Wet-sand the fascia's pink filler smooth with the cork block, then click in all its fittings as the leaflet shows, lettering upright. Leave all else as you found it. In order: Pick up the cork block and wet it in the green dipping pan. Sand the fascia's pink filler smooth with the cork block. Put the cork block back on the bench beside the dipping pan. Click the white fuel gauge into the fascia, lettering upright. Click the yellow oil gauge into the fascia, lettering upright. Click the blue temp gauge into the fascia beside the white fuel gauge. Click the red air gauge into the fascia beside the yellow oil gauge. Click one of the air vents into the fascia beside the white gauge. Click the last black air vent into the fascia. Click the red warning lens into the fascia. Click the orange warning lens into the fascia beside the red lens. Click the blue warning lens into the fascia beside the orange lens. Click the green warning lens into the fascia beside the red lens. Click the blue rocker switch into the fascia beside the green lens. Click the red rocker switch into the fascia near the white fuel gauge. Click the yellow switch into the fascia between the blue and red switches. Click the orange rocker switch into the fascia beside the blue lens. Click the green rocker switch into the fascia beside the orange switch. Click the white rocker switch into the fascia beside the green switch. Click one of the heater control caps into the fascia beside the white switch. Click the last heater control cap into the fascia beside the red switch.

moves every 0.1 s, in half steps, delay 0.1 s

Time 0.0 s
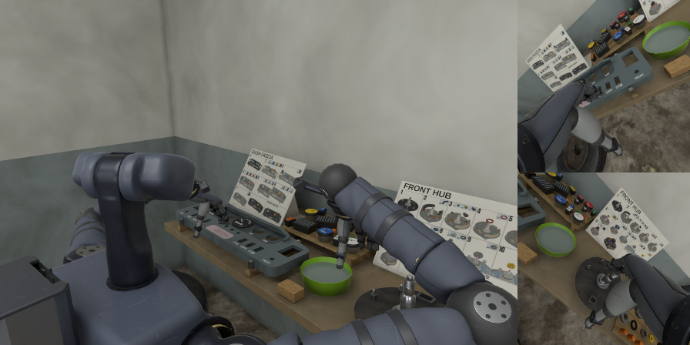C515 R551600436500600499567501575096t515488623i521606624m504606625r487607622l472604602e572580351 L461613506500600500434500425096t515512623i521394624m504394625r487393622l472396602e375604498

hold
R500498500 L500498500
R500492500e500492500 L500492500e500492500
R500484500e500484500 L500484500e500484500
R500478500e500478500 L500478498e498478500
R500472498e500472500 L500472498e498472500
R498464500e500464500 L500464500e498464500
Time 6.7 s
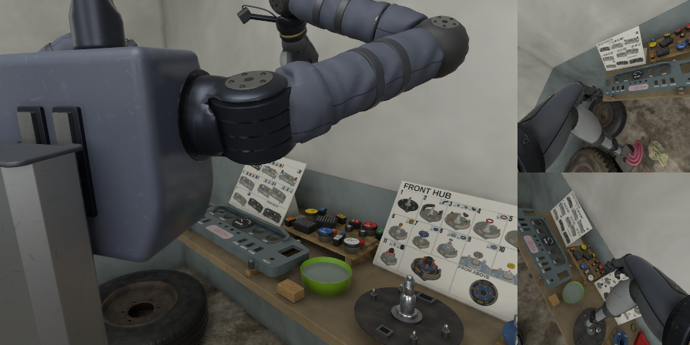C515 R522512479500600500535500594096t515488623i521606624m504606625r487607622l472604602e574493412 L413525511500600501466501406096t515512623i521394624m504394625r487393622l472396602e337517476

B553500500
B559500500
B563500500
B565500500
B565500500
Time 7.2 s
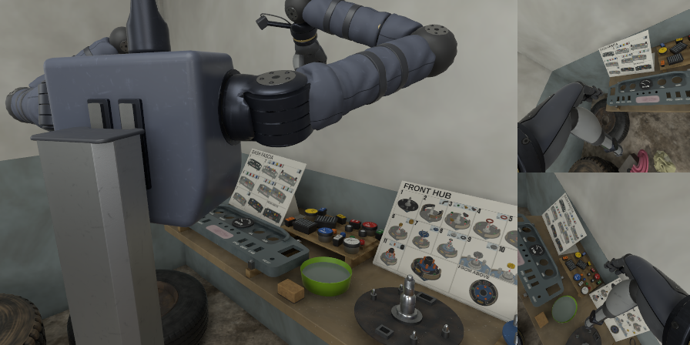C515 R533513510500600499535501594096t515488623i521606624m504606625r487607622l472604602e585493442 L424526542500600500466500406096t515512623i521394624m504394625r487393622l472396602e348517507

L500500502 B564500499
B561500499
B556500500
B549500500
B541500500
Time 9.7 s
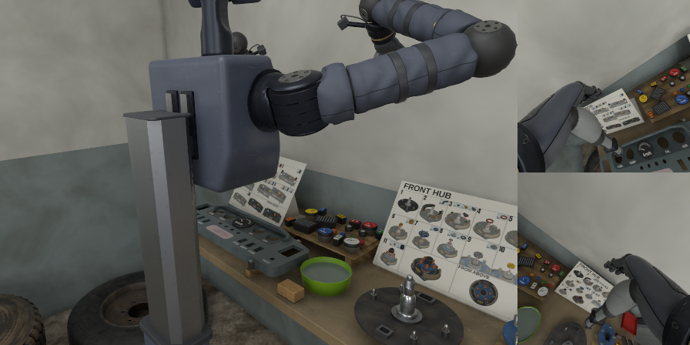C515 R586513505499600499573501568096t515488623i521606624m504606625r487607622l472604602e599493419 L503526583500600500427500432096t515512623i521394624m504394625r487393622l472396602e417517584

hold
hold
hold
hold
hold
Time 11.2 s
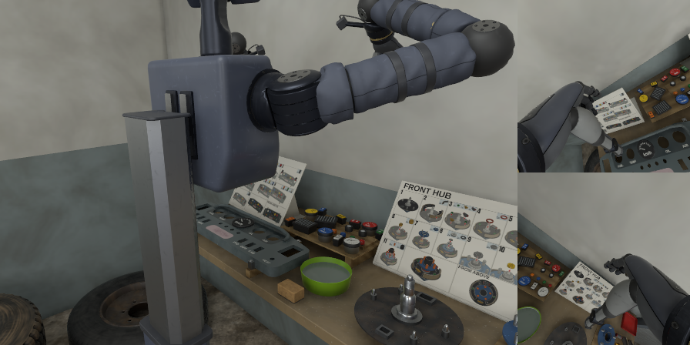C515 R586513506499600499573501568096t515488623i521606624m504606625r487607622l472604602e599493420 L503526583500600500427500432072t515512623i515395624m506457575r490460567l478462562e416517584

Ll501500498
Lr500500499
hold
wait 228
L505526494500514500500t500495502i500510502
L511558487500528500500t500493501i500508502
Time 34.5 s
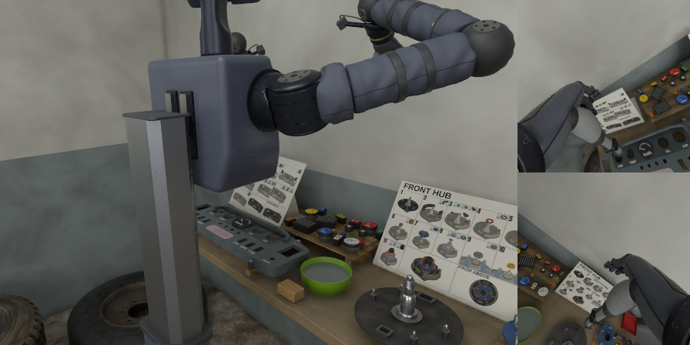C515 R586513506499600499573501568096t515488623i521606624m504606625r487607622l472604602e599493420 L504528583500600500424500435069t515511623i515397624m506456575r490460566l479462560e415518583

L516588481500544500500t500489503i500515503m500500498r500500499l500499498
L520610472500556500500t500496500i500503500m500500499r501500500l500499499
L521620464500558498500t500491501i500507501
L520618456500558498500t500476501i501521500m500500498r500500498l500500498
L522616448500556500500t500501500i500499500m500500501r499500500l500500501
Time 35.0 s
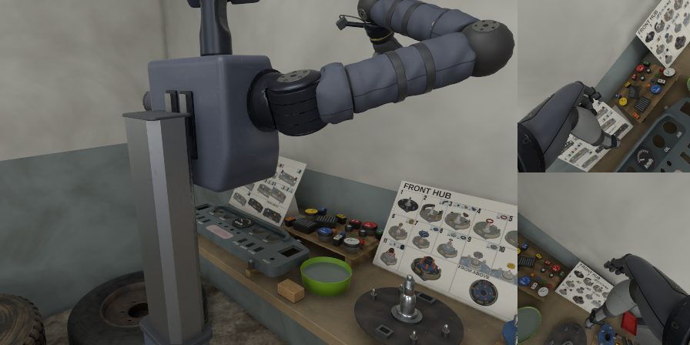C515 R586513506499600499573501568096t515488623i521606624m504606625r487607622l472604602e599493420 L508556575500600500403500478044t515494626i515415627m506456573r491460565l479461559e407525579

L521612440500554500500t500491500i500509499m500500499r500500499l500500499
L521608434500550498500t500512498i500485498m500500502r500500502l500500501
L518604428500546498500t500508498e522540500
L515598420500542498500i500488499
L515592414500540500500
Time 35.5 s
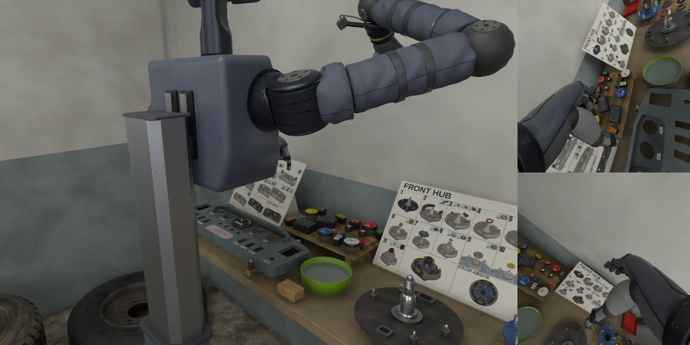C515 R586513506499600499573501568096t515488623i521606624m504606625r487607622l472604602e599492420 L513585556500600500403500523054t515500625i515406625m506456574r490460566l478461559e412536579

L514588408500536500500
L514582404500532500500
L512576399500528500500
L509572395500526500500
L507570393500524498500
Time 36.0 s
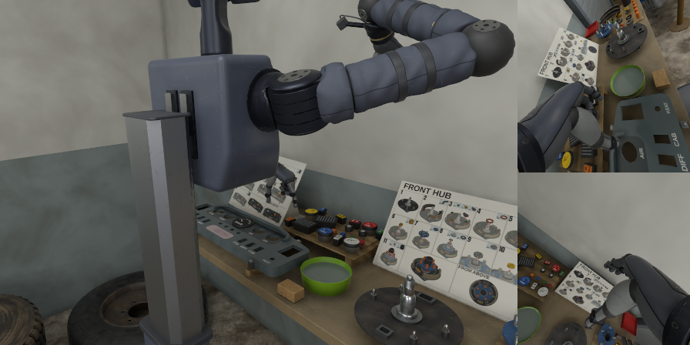C515 R586513506499600499573501568096t515488623i521606624m504606625r487607622l472604602e599493420 L517608529499600500414499551056t515501624i515404625m506456574r490460566l478461559e425554575

L509568393500524498500
L509568393500524500500
L509568393500524500500
L509566393500522500500
L509564397500522500500e552552453
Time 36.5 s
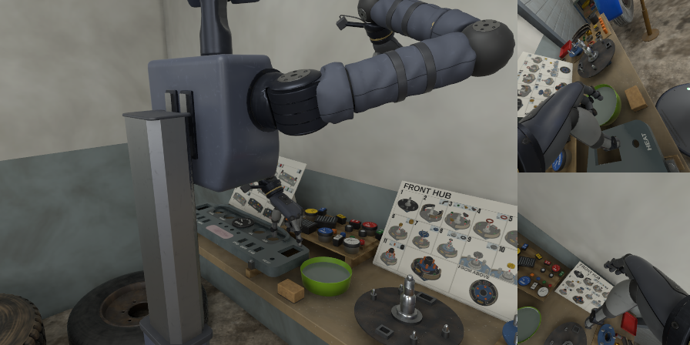C515 R586513506499600499573501568096t515488623i521606624m504606625r487607622l472604602e599492420 L519627500500600500427499569056t515501624i515405625m506456574r490460566l478461559e438572564

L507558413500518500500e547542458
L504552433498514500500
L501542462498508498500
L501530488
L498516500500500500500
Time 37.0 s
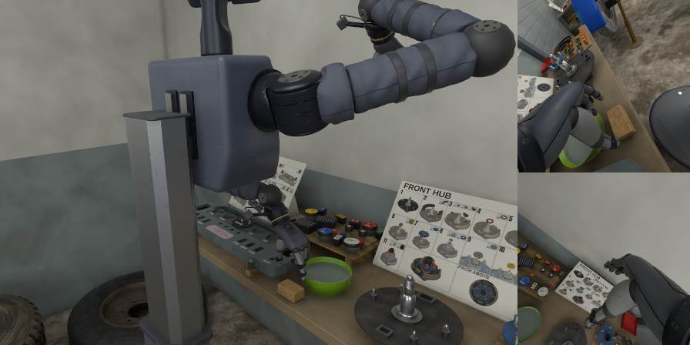C515 R586513506499600499573501568096t515488623i521606624m504606625r487607622l472604602e599493420 L520640485500600500435500576056t515501624i515404625m506456574r490460566l478461559e446580556

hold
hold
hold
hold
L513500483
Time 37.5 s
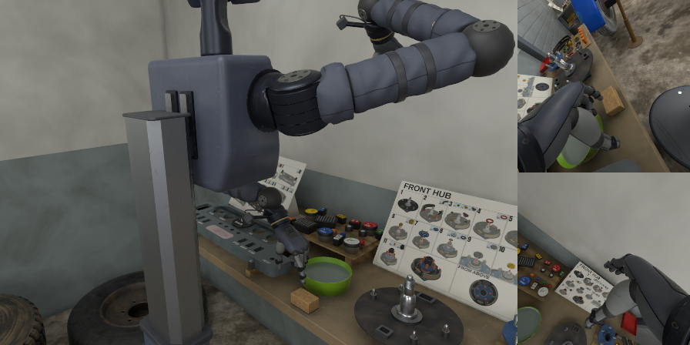C515 R586513506499600499573501568096t515488623i521606624m504606625r487607622l472604602e599493420 L520640485500600500435500576056t515501624i515404625m506456574r490460566l478461559e446580555

L525500466500502500500
L533498457
L533498457500502500500
L523500466500502500500
L514498479
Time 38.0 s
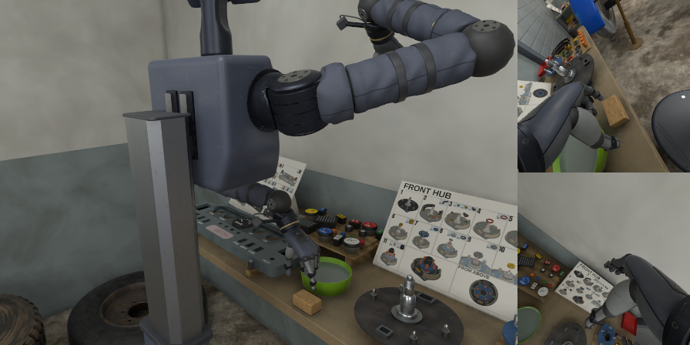C515 R586513506499600499573501568096t515488623i521606624m504606625r487607622l472604602e599493420 L527640475500600500437500578056t515501624i515405625m506456574r490460566l478461559e455584548

L505498492
hold
hold
hold
L504520496500500498500
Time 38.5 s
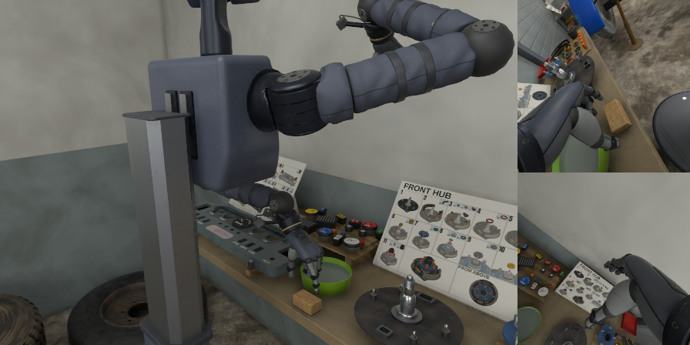C515 R586513506499600499573501568096t515488623i521606624m504606625r487607622l472604602e599493420 L527640474500600500437500578056t515501624i515405625m506456574r490460566l478461559e456584547

L505542494
L502552496
L500552498
L498542500
L500526500
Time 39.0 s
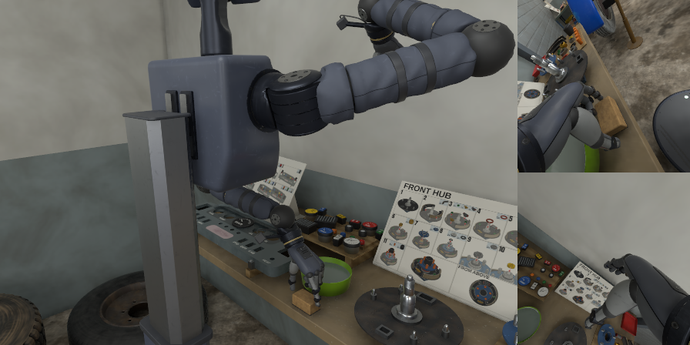C515 R586513506499600499573501568096t515488623i521606624m504606625r487607622l472604602e599493420 L528652473500600500437500578056t515501624i515404625m506456574r490460566l478461559e456586544

L500510500
hold
L500500500
Lt500495500i500504500
Lt500487500i500512500
Li500512500
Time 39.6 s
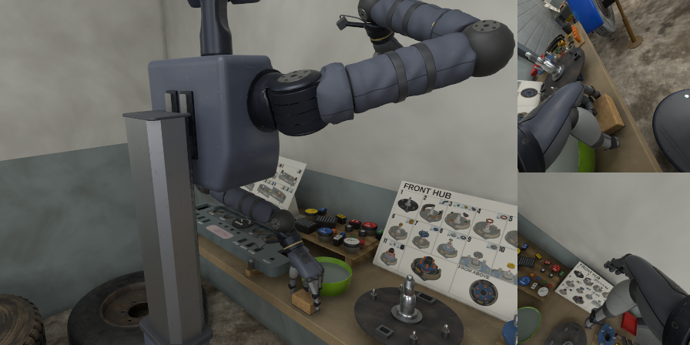C515 R586513506499600499573501568096t515488623i521606624m504606625r487607622l472604602e599493420 L528654473501600500437500578048t515496624i515410626m506456574r490460566l478461559e456586543

Lt500499500i499500500
Lt501485500i501514500m500500498r500500498l501500499
Lt502469496i503531497m500500497r500500497l501500497
Lt503457491i505543491m500500497r500500497
Lm500500497r500500497l501500497
Lt503457489i503543489m500500497r500500497
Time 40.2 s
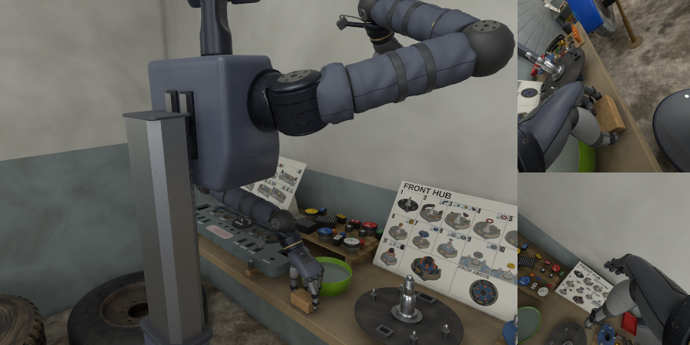C515 R586513506499600499573501568096t515488623i521606624m504606625r487607622l472604602e599493420 L528654473501600500437501578041t514491625i518413626m506456571r490460563l479461556e456586543

Lt504457489m500500497r500500497l500500498
Lt505457489m500500497r500500497l500500498
L500496500
L500474500t506457489m500500497r500499497l500499498
L500446500
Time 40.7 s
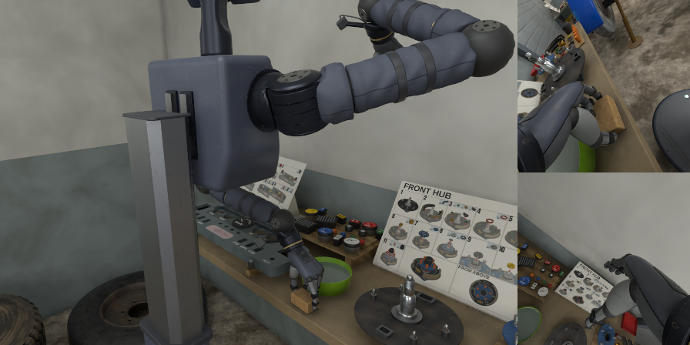C515 R586513506499600499573501568096t515488623i521606624m504606625r487607622l472604602e599493420 L528651473501600500437501578041t514491625i518413626m506456567r490460559l479460553e455586544

L500422502t506459490i501541490m500500497l500499498
L507414509t505460491i501540491m500499498r499499499l500499499
L532440543500498500500
L557474580500494502500t504461491i503539492m500499499r500499499l500499499
L570494598500492502500t503462491i503538492r500499499
